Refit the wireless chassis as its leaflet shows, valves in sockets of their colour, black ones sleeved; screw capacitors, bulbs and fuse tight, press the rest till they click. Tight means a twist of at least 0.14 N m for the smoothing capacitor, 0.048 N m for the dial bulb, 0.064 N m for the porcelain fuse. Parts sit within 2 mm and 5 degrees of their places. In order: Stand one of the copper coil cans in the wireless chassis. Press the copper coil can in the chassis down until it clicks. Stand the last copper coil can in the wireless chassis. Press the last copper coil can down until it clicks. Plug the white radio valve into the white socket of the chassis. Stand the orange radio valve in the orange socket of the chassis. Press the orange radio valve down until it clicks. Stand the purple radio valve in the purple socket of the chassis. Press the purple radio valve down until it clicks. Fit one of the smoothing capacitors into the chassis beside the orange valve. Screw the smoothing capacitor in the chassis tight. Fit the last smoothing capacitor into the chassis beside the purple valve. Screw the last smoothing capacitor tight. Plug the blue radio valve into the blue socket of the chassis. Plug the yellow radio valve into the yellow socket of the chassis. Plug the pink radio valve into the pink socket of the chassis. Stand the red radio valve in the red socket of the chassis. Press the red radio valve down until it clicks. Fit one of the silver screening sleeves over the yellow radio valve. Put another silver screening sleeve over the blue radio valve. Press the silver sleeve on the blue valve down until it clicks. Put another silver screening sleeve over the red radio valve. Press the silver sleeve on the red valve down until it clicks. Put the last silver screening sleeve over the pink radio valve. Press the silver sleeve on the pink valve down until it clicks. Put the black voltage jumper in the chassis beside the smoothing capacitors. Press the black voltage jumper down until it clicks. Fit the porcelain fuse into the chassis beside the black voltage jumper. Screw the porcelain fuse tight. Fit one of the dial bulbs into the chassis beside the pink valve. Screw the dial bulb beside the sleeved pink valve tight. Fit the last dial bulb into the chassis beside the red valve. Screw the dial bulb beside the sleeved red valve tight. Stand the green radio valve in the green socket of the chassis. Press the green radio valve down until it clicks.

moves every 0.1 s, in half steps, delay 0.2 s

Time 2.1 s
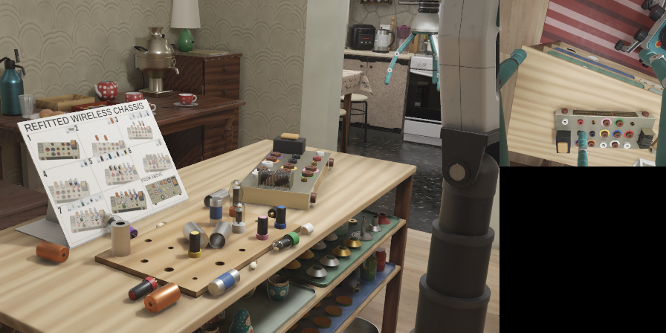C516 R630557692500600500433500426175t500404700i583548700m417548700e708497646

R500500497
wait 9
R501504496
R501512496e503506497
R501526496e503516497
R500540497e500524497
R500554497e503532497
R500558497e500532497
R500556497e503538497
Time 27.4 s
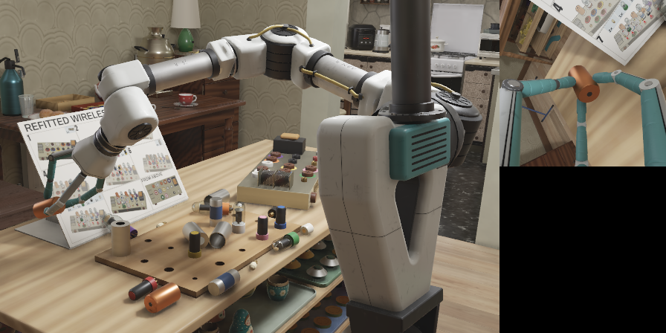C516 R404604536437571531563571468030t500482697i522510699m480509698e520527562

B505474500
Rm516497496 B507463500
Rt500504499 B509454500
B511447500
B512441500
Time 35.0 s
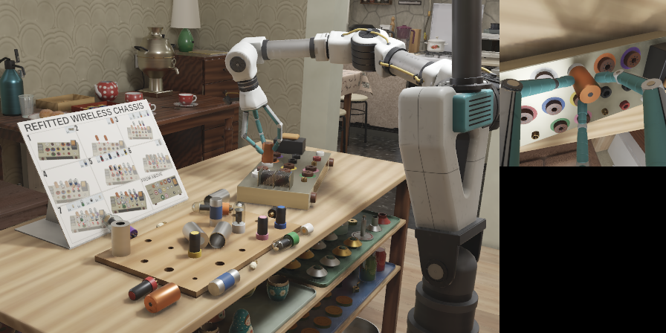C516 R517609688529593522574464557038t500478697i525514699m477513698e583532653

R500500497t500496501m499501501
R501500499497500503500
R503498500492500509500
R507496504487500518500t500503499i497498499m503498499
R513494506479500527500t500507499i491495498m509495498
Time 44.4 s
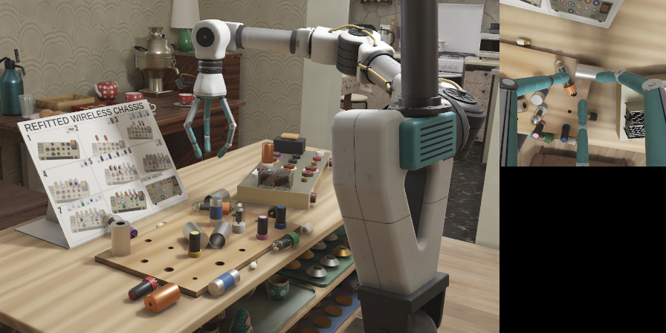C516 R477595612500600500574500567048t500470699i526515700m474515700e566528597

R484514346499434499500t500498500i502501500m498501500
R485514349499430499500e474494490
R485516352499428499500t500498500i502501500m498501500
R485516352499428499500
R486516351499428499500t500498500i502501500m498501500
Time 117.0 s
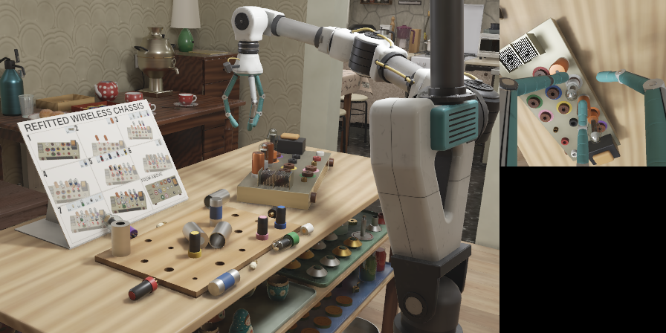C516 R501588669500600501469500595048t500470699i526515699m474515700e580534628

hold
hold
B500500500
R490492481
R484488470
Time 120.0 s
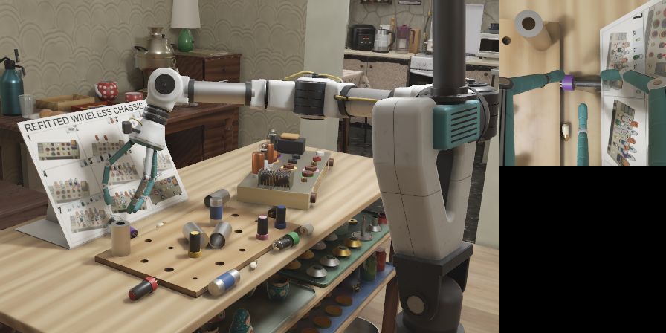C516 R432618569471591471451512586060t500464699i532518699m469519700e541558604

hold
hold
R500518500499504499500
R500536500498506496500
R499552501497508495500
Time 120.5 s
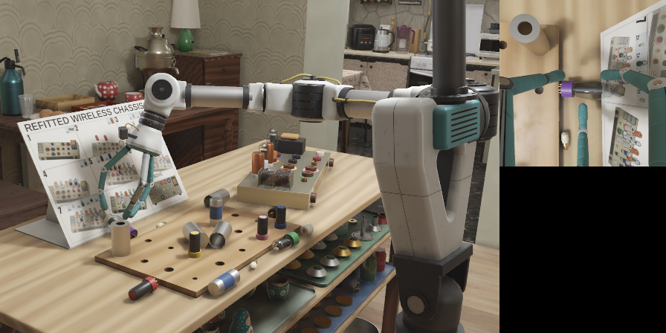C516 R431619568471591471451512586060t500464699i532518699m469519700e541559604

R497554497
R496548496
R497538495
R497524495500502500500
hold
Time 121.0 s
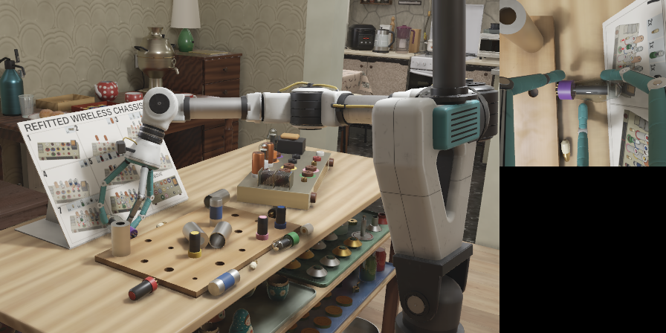C516 R431629569472591470454514588060t500464699i532518699m469519700e540564602

Rm499500500
hold
Rt500503500i498499500m502498500
Rt500508500i493496500m507496500
R501504496t500512500i490494500m510494500
Rt500507500i499500500m504497500
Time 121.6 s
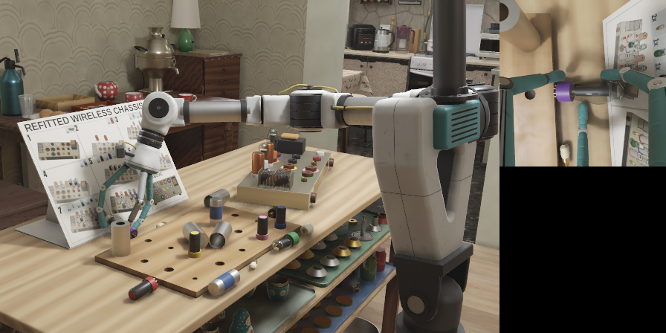C516 R431630569472591471455514588057t500465699i531518699m471517699e540564602

Rt500504499i494497499m505497499
Rt500507498i489494497m510494497
hold
Rt500507499i491495498m510494498
R501498499t500506499i494497499m509494498
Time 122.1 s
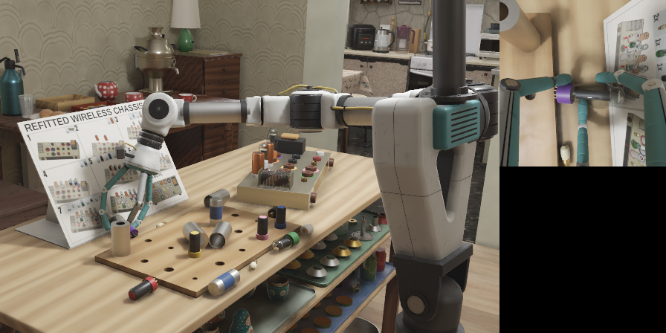C516 R431630568472591471455515588038t500476699i523513699m478513699e540565602

R501490499t500506499i495498499m508495498
R501480499t500503500i499500501m504497500
R501464499t500501501i501501502m501499501
R503454500t500500501
R504448501t500501500i499500500m501499500
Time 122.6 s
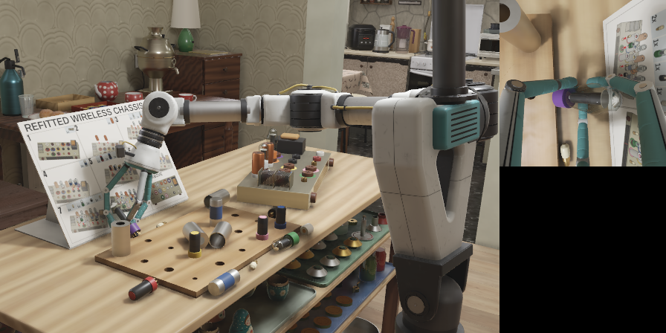C516 R431629568472591471455514588016t500484698i512507697m488507697e540563602

R506452503t500502500m503499500
R504466501m502499500
Ri500500501m501499500
hold
Rt500500501i501500501m500499500
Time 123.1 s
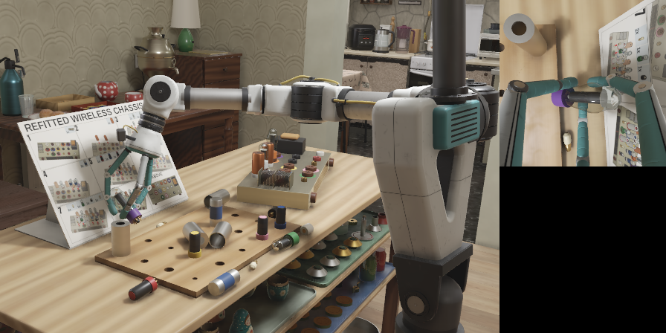C516 R431620569472591470455515588016t500485698i513507698m488507699e541559604

hold
Ri501501500
Ri500501500m501500500
R503498497t500500499i499500500
R503496497i500499500m500500499
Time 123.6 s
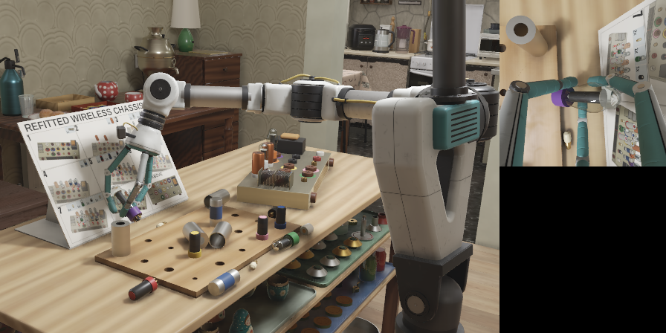C516 R431619569472591470455515588018t500485700i514508699m487507699e540559604

Rt500499500i501500500m499500500
R501496499i501500500m500500499
R500496497t500499500i501501500m499500500
R501496499t500495500i504503500m495503500
Rt500489500i510506500m488507500
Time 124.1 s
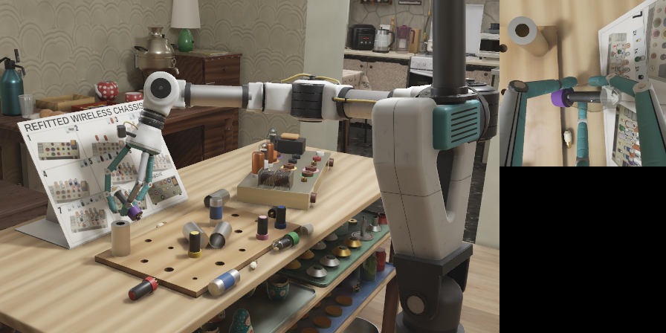C516 R432618569472591470455515588020t500484699i514508699m486508699e541558604

R503498500t500495500i504503500m494504500
Rt500493500i506504500m492505500
R503500500m497502500
R504502498t500491500i508504500m493504500
R504504498t500495500i505502500m498501500
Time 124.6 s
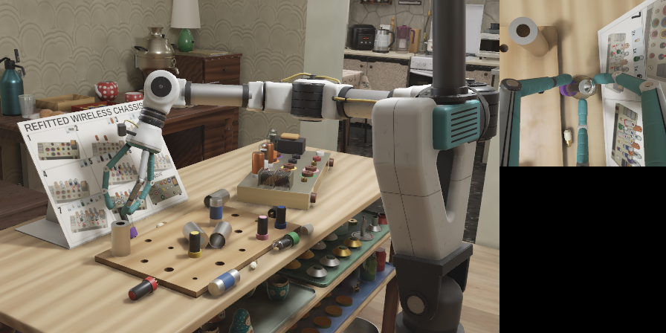C516 R432618570472591471455515588042t500474699i523513699m475515699e541558604

R504504498t500494500i505503500m497502500
R503504500t500496500i504502500m497501500
R501506499m497502500
R501506499t500498500i502501500
R500508497
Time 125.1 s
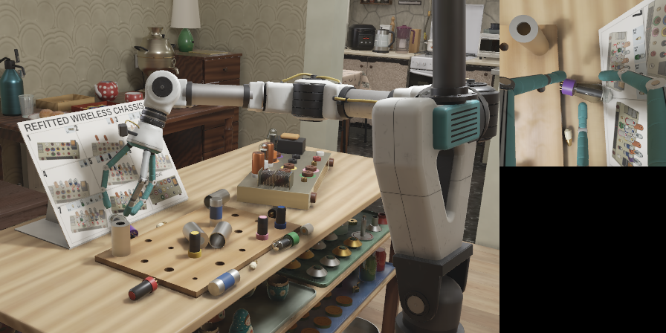C516 R432618570472591471455515588058t500464699i531518699m469518699e541558605

hold
hold
hold
hold
hold
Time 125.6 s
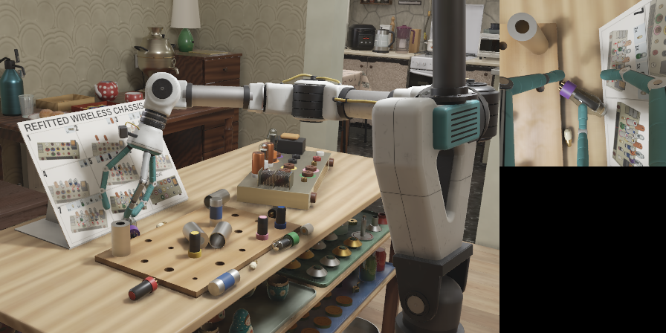C516 R432619570472591470455515588061t500463699i532518699m468519699e541559604

hold
hold
R503496497501508499500
R504490498501518499500
R508488500501532499500
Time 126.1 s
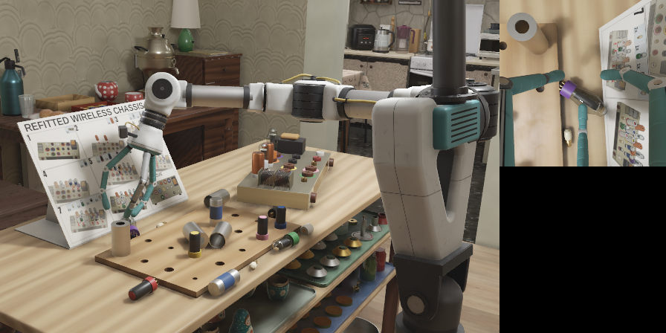C516 R432619570472591471456515589061t500463699i532518699m468519699e541559604

R513492501501542499500
R517498505501548499500
R519500506500550500500
R516502506499548501500
R514506505499546501500
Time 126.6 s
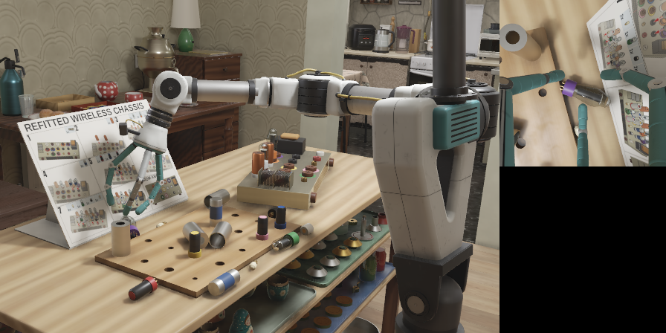C516 R434617572466592480482514597061t500463699i532518699m468519699e545555609

R511510502499538501500
R507512501499530501500
R504510498
hold
hold
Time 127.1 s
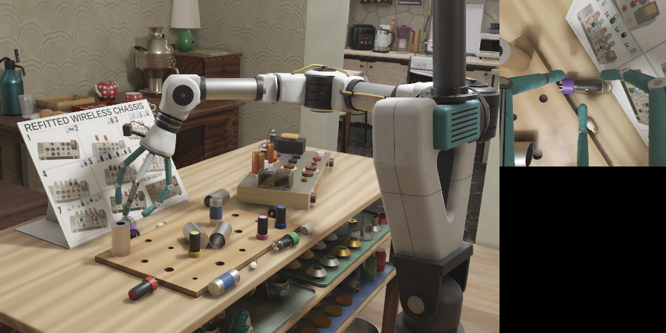C516 R436619573461591489507515599061t500463699i532518699m468519699e548553612

hold
hold
R497518497501502499500
R494536497
R490550496
R490554496
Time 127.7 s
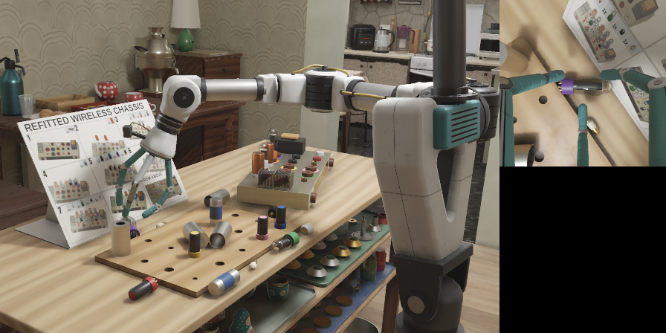C516 R436621573461591489508515599061t500463699i532518699m468519699e548554611

R491548495501500501500
R494540495
R496524496
hold
hold
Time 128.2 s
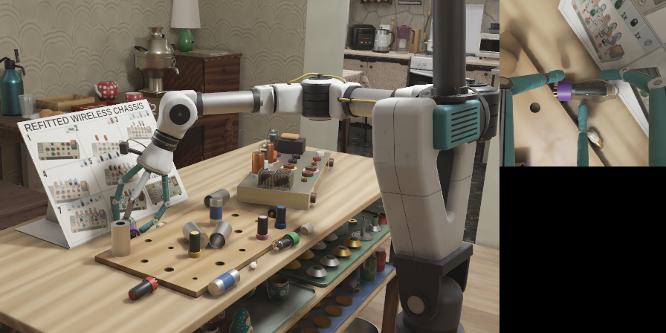C516 R434630573460591490508515599061t500463699i532518699m468518699e547559610

Rt500502500i498499500m502499500
Rt500508500i493496500m506496500
Rt500511500i490494500m509494501
Rt500512500i490494500m509495501
Rt500500499i498499500m501500500
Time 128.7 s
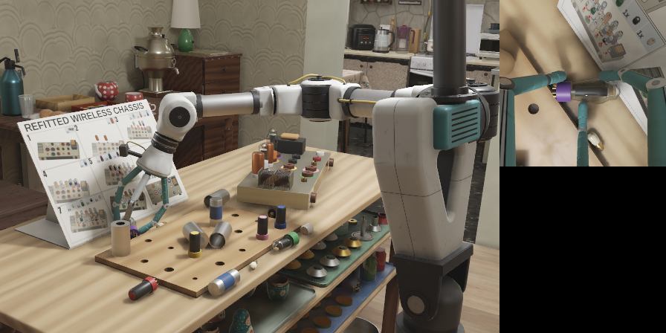C516 R434630573461591490508514599047t500470699i526515699m474515699e546559610

Rt500501499i494497498m506497498
Rt500503498i492496497m508496497
Rt500508499i489495497m511494497
hold
R501490499
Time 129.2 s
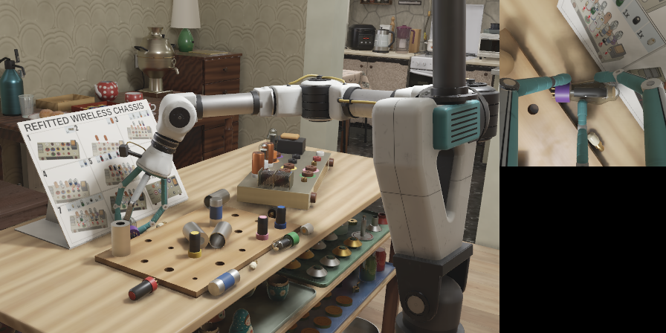C516 R434630573460591490508514599040t500475698i524512699m475514699e546559610

R501480499
R504464498
R505454497
R507448498
R506452500
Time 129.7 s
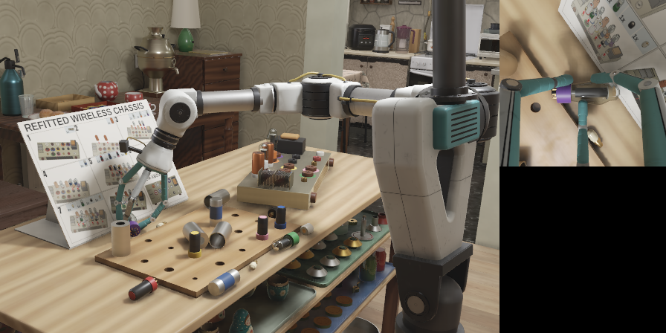C516 R434626573460591490508515599036t500477698i520509698m475514699e547557610

R504468498
R503484497
hold
hold
hold
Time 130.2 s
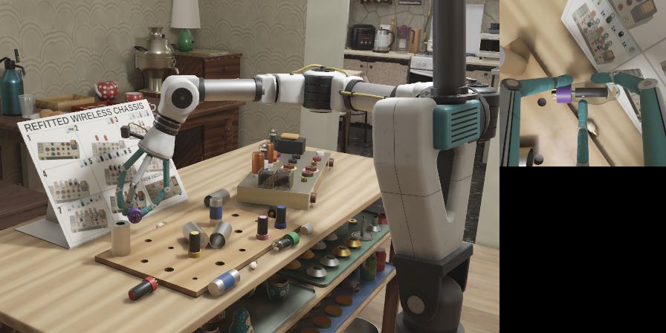C516 R435619573460591490508514599036t500477698i520509698m475514699e548553611

hold
B501496500
B503485500
B506470500
B509455500
B511446500
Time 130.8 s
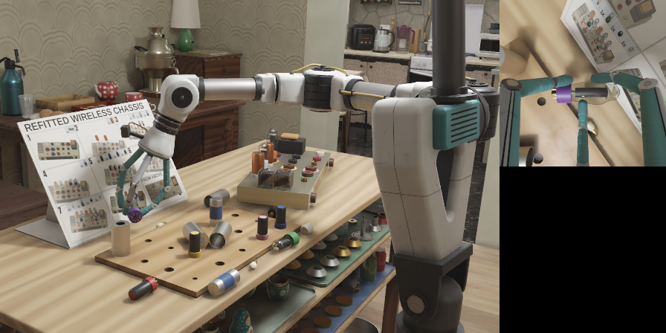C516 R436620575461592491508514599036t500477698i520509698m475514699e551553616

R510498509 B511443500
B510446500
B509454500
B507467500
B504483500
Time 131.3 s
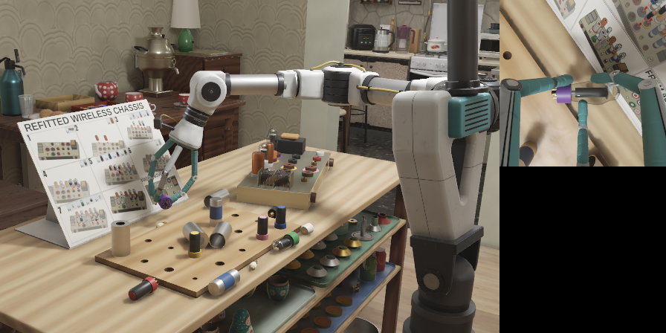C516 R452619602460591490508515599036t500477698i520509698m475515699e566553641

hold
hold
hold
hold
hold
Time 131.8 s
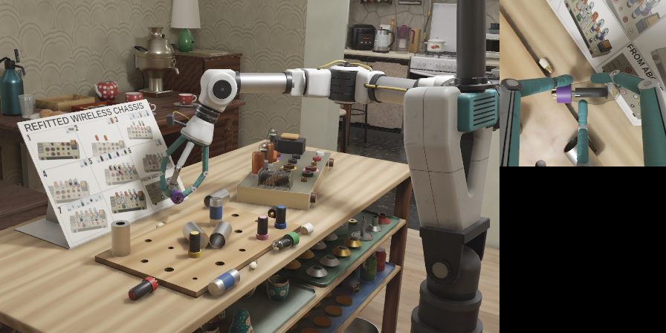C516 R454619605461591490508514599036t500477698i520508698m475515699e566553643

hold
hold
hold
hold
R500498497
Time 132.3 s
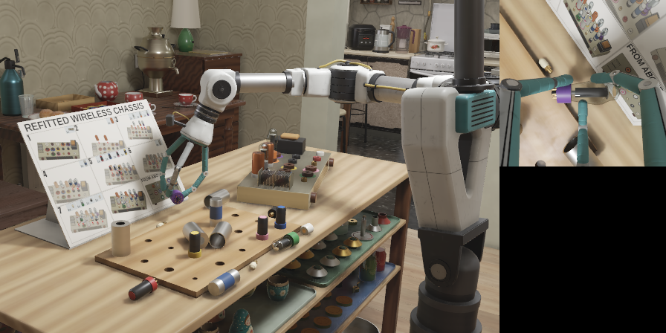C516 R455619607460591490508515599036t500477698i520508698m475515699e568553644

R501482499499506499500
R503466503494512497500
R506454508490526493500
R508454515484538491500
R511464523479552487500
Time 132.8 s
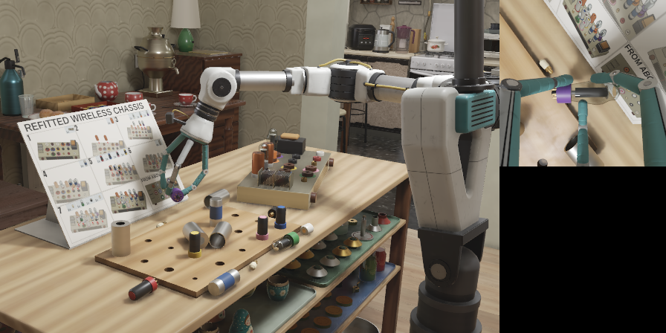C516 R455616607461591490512516598036t500477698i520508698m475515699e568551644

R516476530476560484500
R519488533475564483500
R519496533473568482500
R517502532475568483500
R516504533475568483500
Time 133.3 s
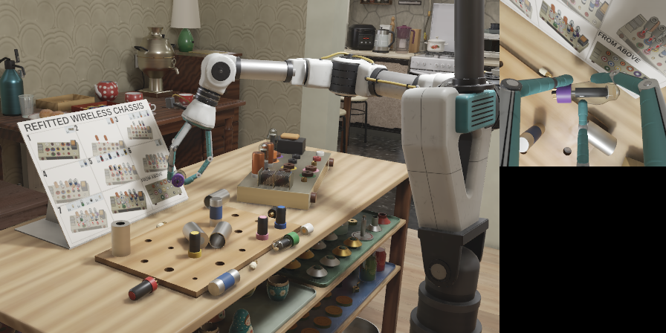C516 R458610613466593489549527583036t500477698i520508698m475515699e569548645

R516504533478568483500
R516504533478570483500
R516504530479570481500
R517504532481570483500
R517504532481570483500
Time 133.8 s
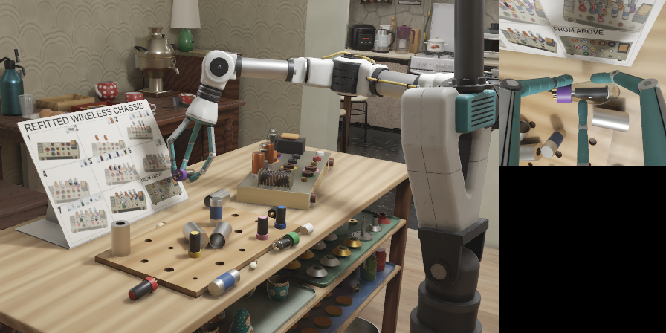C516 R462611620472595488584530545036t500477698i520508698m475515699e570548646

R517504532482570481500
R517504532482570481500
R516504530485570481500
R516506530485570481500
R515506532486570482500
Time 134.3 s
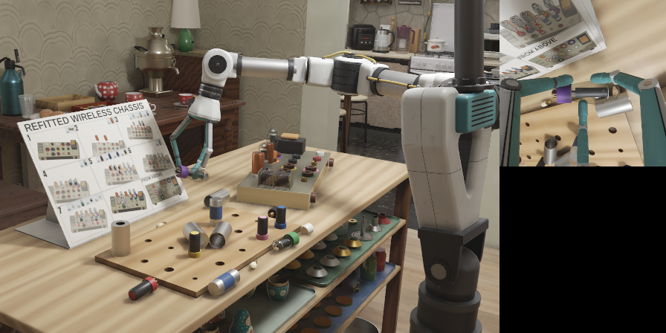C516 R465612626478597487598521496036t500477698i520508698m475515699e570548646

R516506530488570481500
R517506532488572481500
R517504532488572481500
R517506532490572481500
R516506533490572481500
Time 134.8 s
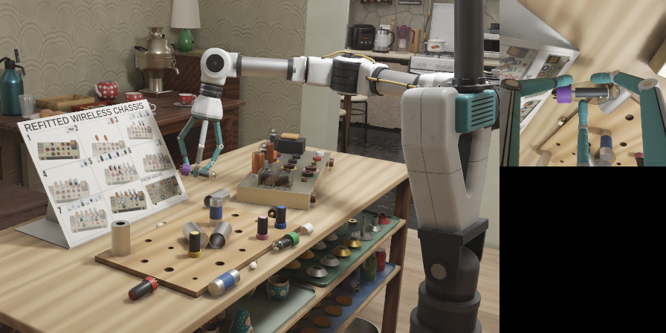C516 R469613633485598487585506448036t500477698i520508698m475515699e570548646

R516508530492570479500
R516508530493572481500
R516510530493572481500
R516510530495572482500
R516512530496572480500
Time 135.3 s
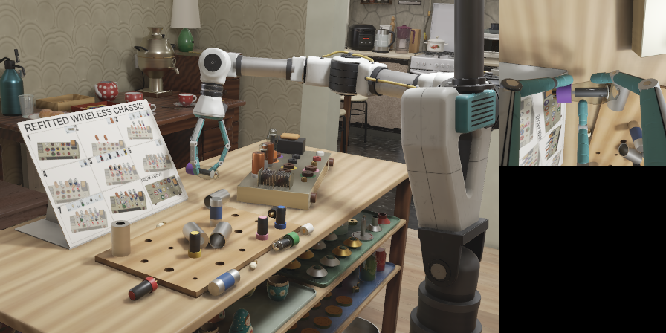C516 R473614640492599486549492413036t500477698i520508698m475515699e568548645

R516514530496572480500
R516516530497572479500
R517522532498568482500
R517528532499562483500
R516540527501554484500
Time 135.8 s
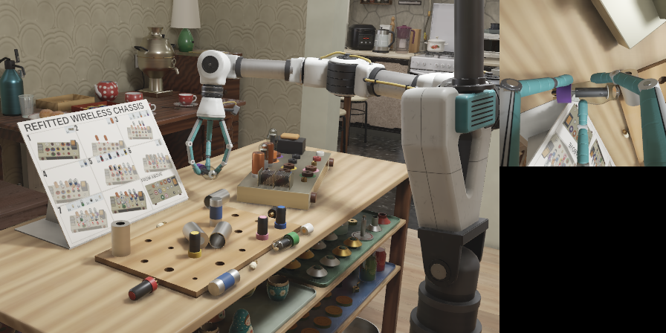C516 R476617647498599485499485401036t500477698i520508698m475515699e566549643

R514550520501544487500
R509556511501528493500
R506554505
R503546500
R501536499
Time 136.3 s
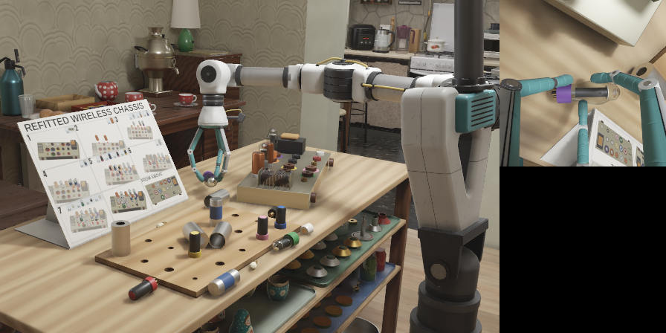C516 R479625652502599485466487407036t500477698i520508698m475515699e565553642

R500522497
hold
hold
hold
Rt500502500i496501500m509494498
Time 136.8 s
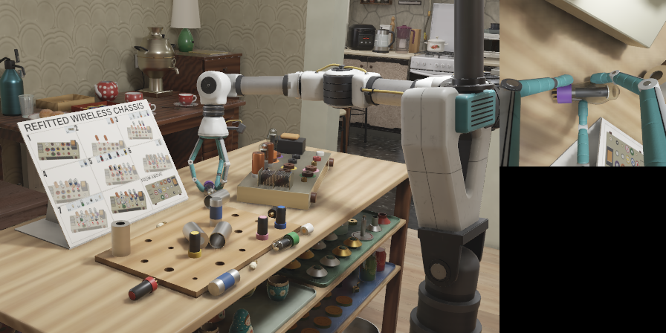C516 R479631652502599485465487407036t500477698i520508698m476515699e565556642

Rt500501500i498502500m507495498
Rt500499500i499503500m506496499
Rt500494500i504505500m500499499
Rt500488501i510509501m495502500
Rt500488501i511509501m493503500
Rt500492500i509507501m493504500
